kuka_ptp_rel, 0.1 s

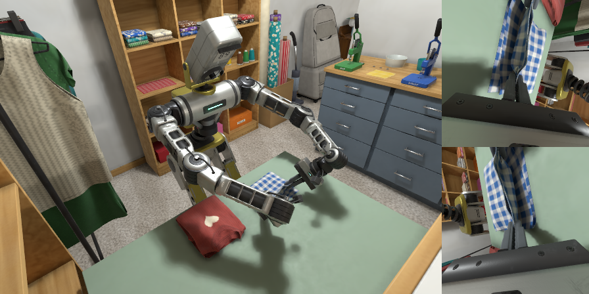R joints 79 9 -91 34 -57 106 -59, 476 -68 822, -62 35 -70, 76 8 -64, 3. L joints 69 23 -71 57 -68 101 -40, 457 87 820, -54 -46 -70, -76 -7 64, 4. Torso joints 323. Base. Camera 896 -527 1523, -68 47 -57, 60 79 -7

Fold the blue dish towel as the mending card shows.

R: PTP_REL {A1 0.18, A2 0.70, A3 0.08, A4 1.46, A5 -0.07, A6 -0.63, A7 0.51}
R: GRIP(19.7)
L: PTP_REL {A1 -0.04, A2 0.31, A3 0.03, A4 0.70, A5 -0.19, A6 -0.40, A7 0.11}
L: GRIP(19.8)
